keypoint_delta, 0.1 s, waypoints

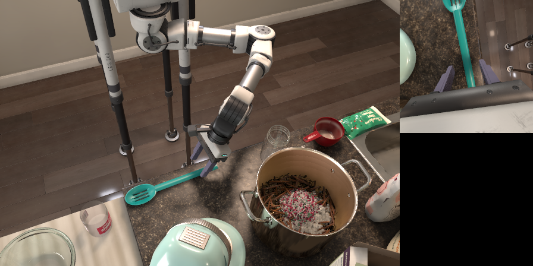R 18 889 566, -39 90 -20, -44 1 90, 58. Camera 941, 2 79 61, 100 -2 0

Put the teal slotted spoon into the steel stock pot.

R495510500496500508503500492
